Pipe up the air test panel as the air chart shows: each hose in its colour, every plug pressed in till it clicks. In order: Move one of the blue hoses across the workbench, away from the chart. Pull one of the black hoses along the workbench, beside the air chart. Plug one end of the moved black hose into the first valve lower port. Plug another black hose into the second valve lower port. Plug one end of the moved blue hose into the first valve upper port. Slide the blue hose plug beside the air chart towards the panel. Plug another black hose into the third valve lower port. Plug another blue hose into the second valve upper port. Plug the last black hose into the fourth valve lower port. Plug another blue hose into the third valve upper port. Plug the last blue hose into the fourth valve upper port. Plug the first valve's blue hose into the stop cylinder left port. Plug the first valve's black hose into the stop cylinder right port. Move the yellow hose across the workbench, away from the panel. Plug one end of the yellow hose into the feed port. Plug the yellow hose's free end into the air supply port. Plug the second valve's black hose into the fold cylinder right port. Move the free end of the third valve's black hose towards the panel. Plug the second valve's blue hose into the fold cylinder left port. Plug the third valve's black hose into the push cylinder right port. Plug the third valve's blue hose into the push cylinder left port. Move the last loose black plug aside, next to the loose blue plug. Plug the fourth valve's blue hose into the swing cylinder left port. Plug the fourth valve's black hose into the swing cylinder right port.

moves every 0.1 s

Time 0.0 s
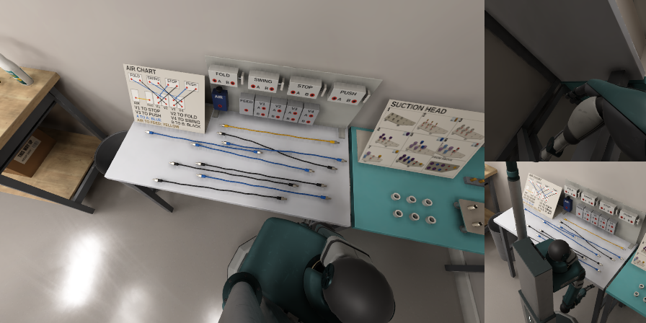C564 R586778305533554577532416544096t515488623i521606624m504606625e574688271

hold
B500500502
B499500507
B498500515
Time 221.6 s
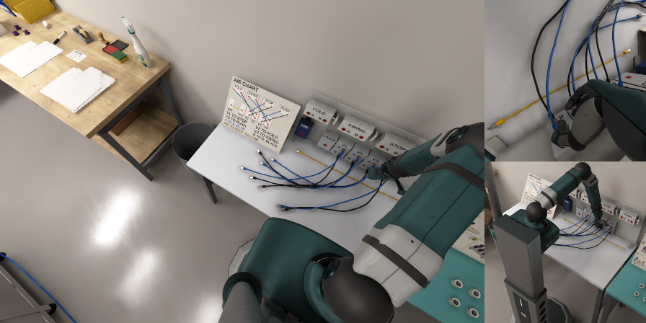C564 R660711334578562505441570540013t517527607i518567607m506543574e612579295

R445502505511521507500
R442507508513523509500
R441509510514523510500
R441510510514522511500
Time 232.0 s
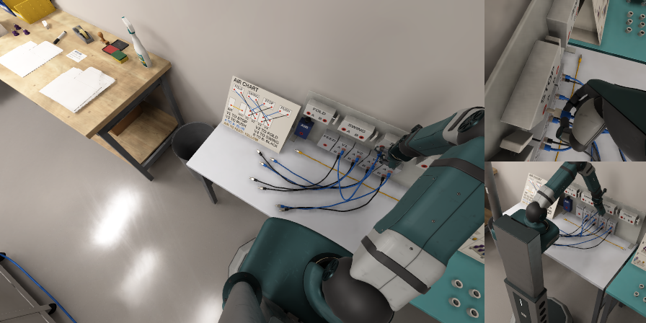C564 R648691354481572567556564447002t514534606i518558607m507545562e604565293

R503500504
R503500504
R503500504
R503499505
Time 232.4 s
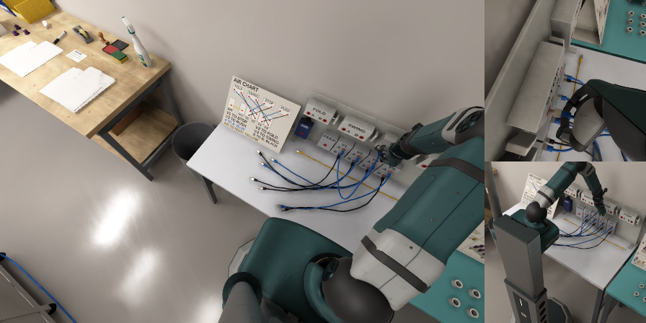C564 R649691356481572567555564447002t514534606i518558607m507545562e605566294

R504499506t502507496i502491495
R504500506t502509495i502490494
R499501498t502510495i502489494
hold
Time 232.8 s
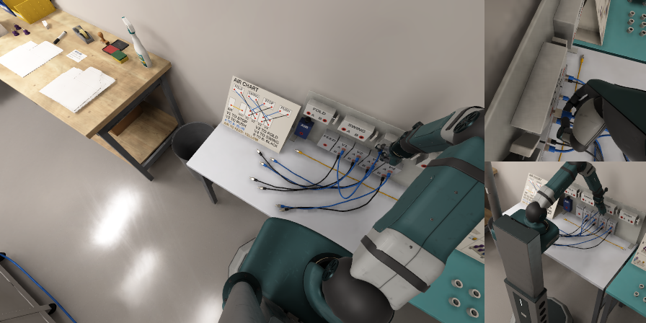C564 R650691357482572567555564447002t514535606i519558607m507545562e605567294

R499500498
hold
hold
hold
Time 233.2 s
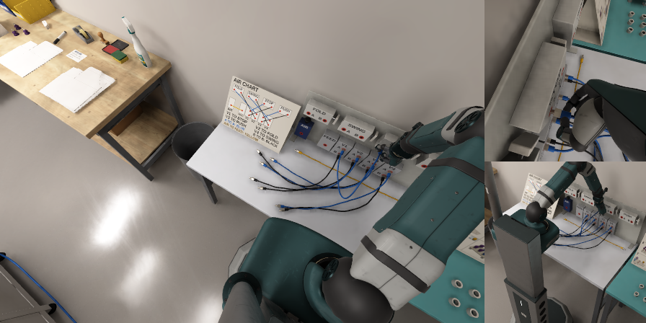C564 R650691357481572567555564447002t514534606i519557607m507545562e605567294

Rt502512494i502488492
R500499500t502511495i502488493
R501498502t502512494
R502497505t502514493i494490495
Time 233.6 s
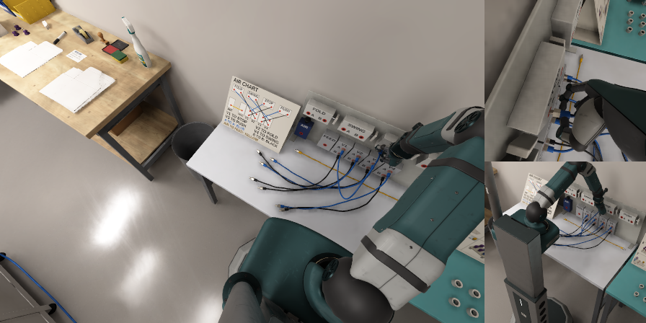C564 R649692356481572567555564446001t515535606i528556607m507545562e605567294

R502496507i493491495
R502497507t504512493i495489493
R503499506t506512494i501484490
R504500506
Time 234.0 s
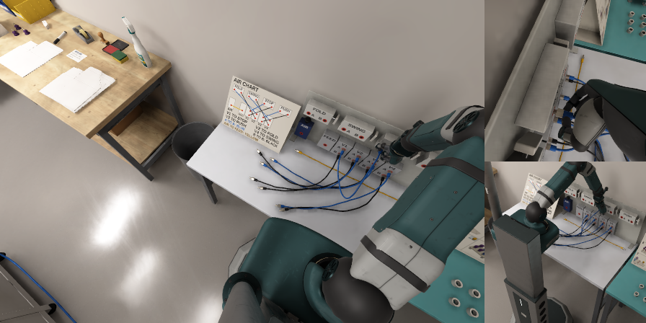C564 R650691358481572567555564447000t512536605i518558608m507545562e605567295

R504500507500499499500
R504499507
hold
hold
